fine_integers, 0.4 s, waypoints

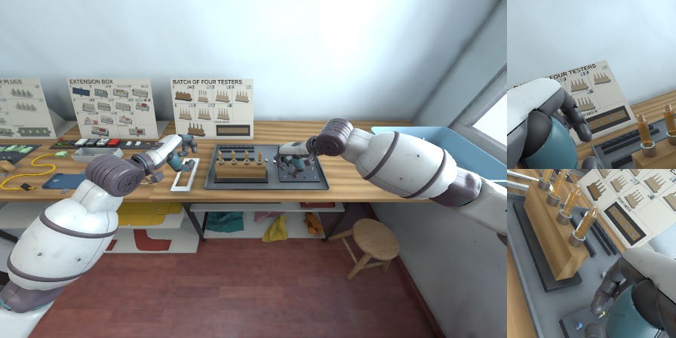R 711 -135 50, 1 1 -100, 77 64 1, 4, tips 24 40 133, 27 76 135, 8 55 93. L 703 218 134, 45 -40 -80, -85 7 -51, 10, tips 24 -36 133, 26 -80 135, 9 -54 92. Base. Head 0 45. Camera 231 0 545, 71 0 -71, 0 -100 0
71078,-13528,4995,13291,28414,202,449,2404,4038,13302,2675,7604,13510,843,5451,9266,70296,21844,13378,-18478,22240,-9506,1045,2381,-3626,13317,2646,-8001,13515,873,-5419,9243,0,0,0,2,7857

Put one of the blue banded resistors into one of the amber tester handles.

70687,-13114,2702,13289,28414,204,415,2478,3978,13264,2671,7618,13518,842,5451,9275,70293,21826,13396,-18475,22236,-9493,1043,2388,-3583,13320,2647,-8005,13511,801,-5400,9198,9,4,-4,-2,7856
